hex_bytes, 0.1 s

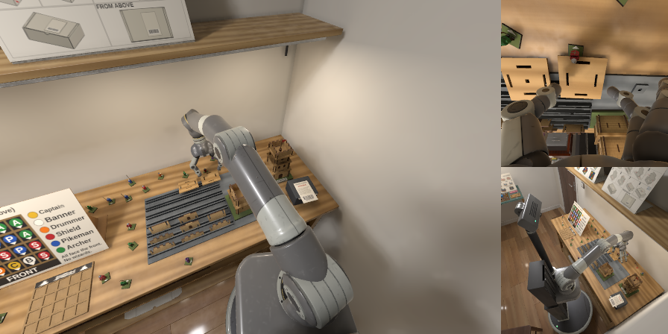R -223 755 608, 12 96 -25, 92 -2 38, 85, tips 0 -55 176, 30 125 157, 0 53 178, -30 121 160. Base. Camera 1646, 0 77 64, 100 0 0

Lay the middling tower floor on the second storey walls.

80C7FE804800800800706800800800800800800800800800800800800800800800
